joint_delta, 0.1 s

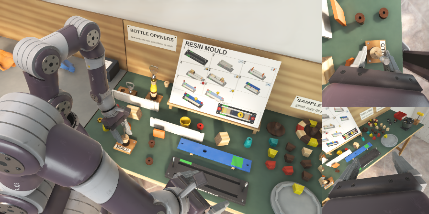R joints 31 -19 25 145 115 39 29, 382 -232 338, 81 18 -55, 24 -97 4, 94. L joints 34 6 74 102 91 27 -4, 281 217 58, 23 -39 -89, -85 -53 1, 47. Torso joints 775. Base. Camera 144 -449 961, 28 62 -73, 92 -39 2

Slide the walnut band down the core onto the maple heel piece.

R501500500500499501500500 L505455430592461503550500
